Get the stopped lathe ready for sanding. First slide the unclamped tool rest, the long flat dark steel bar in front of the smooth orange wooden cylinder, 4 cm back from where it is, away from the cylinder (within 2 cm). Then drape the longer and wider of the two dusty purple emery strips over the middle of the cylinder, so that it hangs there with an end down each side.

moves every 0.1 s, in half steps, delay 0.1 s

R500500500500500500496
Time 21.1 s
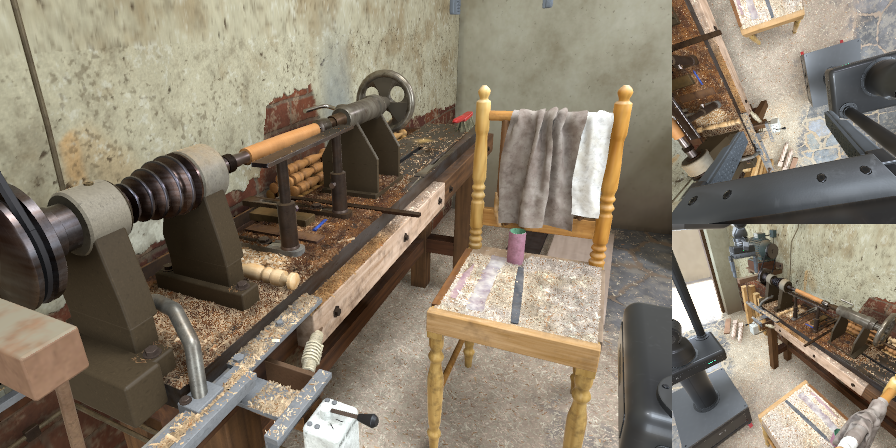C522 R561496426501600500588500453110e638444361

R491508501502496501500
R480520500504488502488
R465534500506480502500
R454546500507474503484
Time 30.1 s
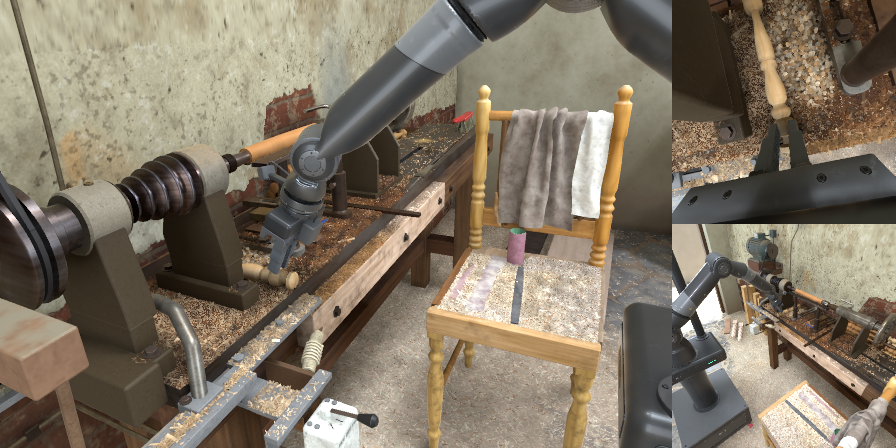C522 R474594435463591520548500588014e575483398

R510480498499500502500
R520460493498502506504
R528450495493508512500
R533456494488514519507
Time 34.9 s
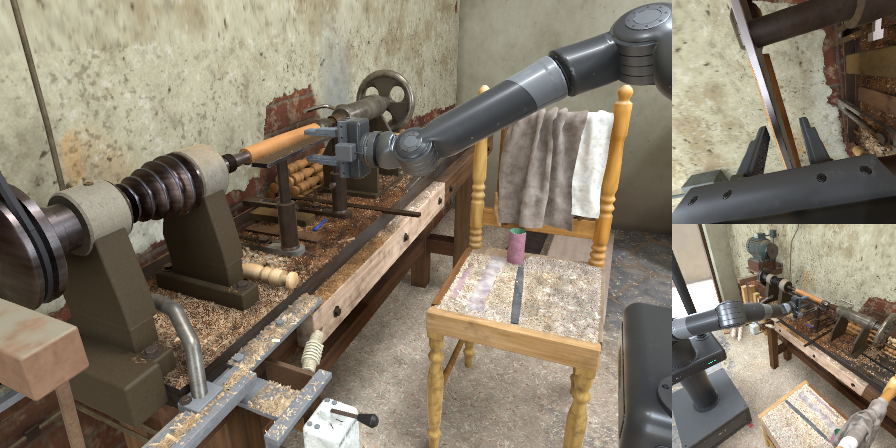C522 R487552491412500548500600501039e630511452

R500498500500500500465
hold
hold
hold
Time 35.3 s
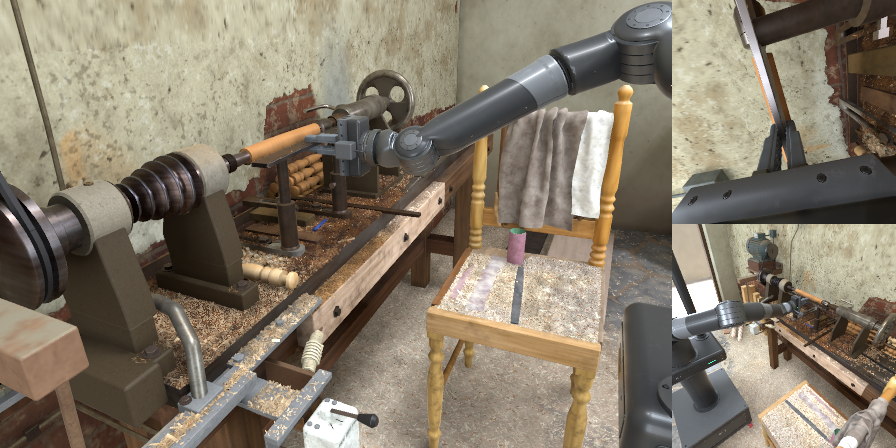C522 R487551491412500548500600501008e630510452

hold
R500506500
R505504498
R513504495499500497500
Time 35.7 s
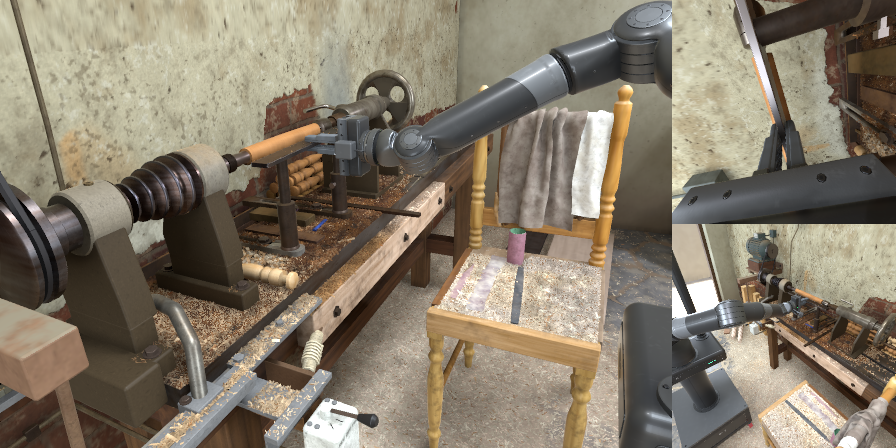C522 R487551491412500548500600500008e630510452

R524504489
R536504482
R541504480
R539504480
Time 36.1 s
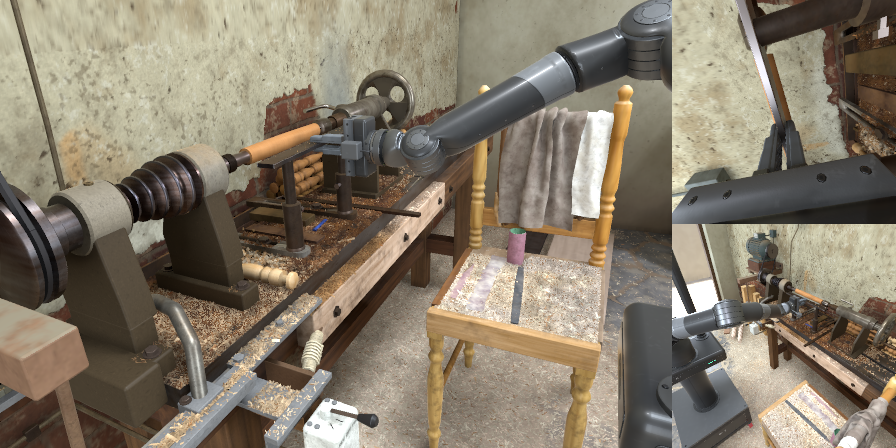C522 R491551489412500548500600500008e632509452

R534504482
R527504487
R519504491
hold
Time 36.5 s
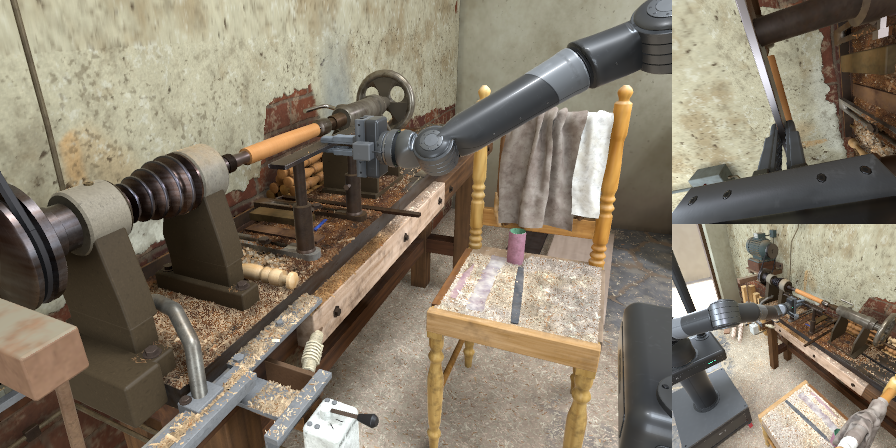C522 R496551486412500548500600500008e637507451

hold
hold
hold
R500500500500500500500
